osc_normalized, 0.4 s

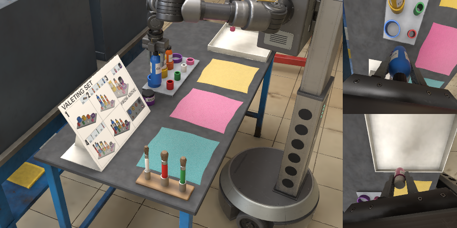R 419 -270 173, 0 0 -100, -94 -34 0, 28. L 534 340 194, 0 0 -100, -99 -10 0, 51. Base. Camera -335 1678 1110, 40 -69 -60, -86 -51 0

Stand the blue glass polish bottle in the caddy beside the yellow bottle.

[0.000, 0.000, 0.000, 0.000, 0.000, 0.000, 0.58, 0.263, -0.323, -0.031, 0.003, 0.006, -0.011, 0.19, 0.000, 0.000, 0.000]
